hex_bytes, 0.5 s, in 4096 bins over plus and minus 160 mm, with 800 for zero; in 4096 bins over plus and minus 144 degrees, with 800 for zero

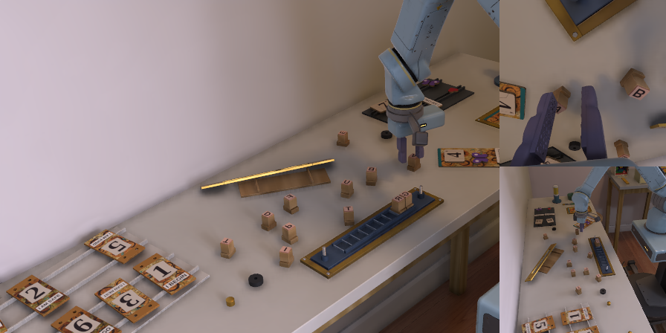R 230 727 1244, 0 100 0, -94 0 -33, 27. Camera 788, -5 50 86, 99 11 0

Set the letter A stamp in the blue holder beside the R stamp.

6AE69781E7FF8046C69FF
